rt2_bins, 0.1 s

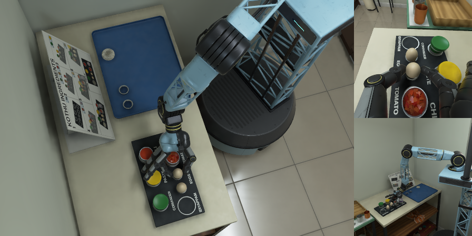R 714 242 65, 32 66 -68, 91 -41 4, 33, tips 0 -29 176, 30 126 156, 0 28 178, -30 126 155. Camera 1029 518 1702, -25 -26 -93, -81 59 6

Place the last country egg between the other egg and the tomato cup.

0 128 128 125 128 128 128 224 128 128 128 128 128 128 128 128 128 128 128 128
